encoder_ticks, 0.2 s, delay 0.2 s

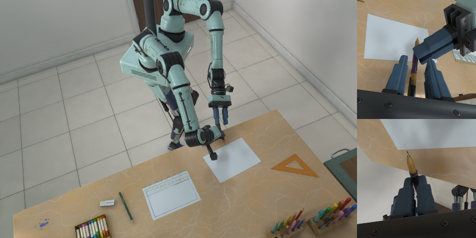R joints 31 51 -25 64 50 79 159, 421 -419 822, 25 67 -70, -65 -42 -63, 10. L joints -37 73 5 81 151 22 12, 409 -364 845, 36 -81 -46, -80 -52 29, 30. Torso joints 328. Camera 626 -1130 1882, -31 54 -78, 92 39 -10
2402,2627,1769,2779,2613,2952,3860,10,1633,2876,2110,2973,3767,2294,2190,30,328

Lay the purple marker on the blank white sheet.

2404,2631,1769,2773,2612,2958,3866,0,1630,2925,2113,2915,3760,2284,2195,30,328
